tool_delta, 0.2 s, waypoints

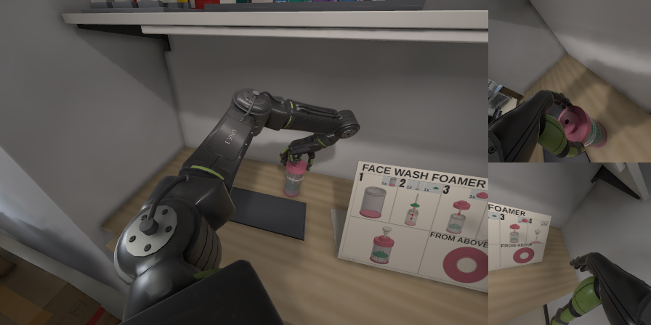R 536 227 15, 0 100 0, 88 0 47, 96, tips 15 -12 123, 21 106 124, 4 106 125, -13 107 122, -28 104 102. L 196 440 549, -1 100 2, 91 1 -41, 68, tips 15 -4 125, 24 -87 125, 6 -88 125, -10 -43 56, -22 -42 51. Base. Head 62 38. Camera 585, 0 62 79, 100 0 0

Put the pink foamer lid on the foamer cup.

R500501500 L501501502500500500485t502463495i498519499m499519496r500500500l500500500 B500500500
